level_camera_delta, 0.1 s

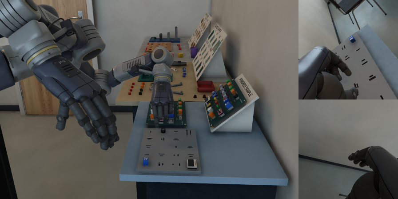R -123 257 485, 0 100 0, 90 0 -45, 96, tips 15 -12 123, 21 106 124, 4 106 125, -13 107 122, -28 104 102. L 17 478 963, -2 100 -5, 7 5 100, 15, tips 15 -26 124, 15 -67 126, 6 -44 74, -10 -40 66, -21 -39 60. Base. Camera 1355, -1 38 93, 100 3 0

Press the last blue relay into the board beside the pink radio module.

R500500500 L488502450500501499500t500500500i500500500m500500499r500500500l500500500 B500500500
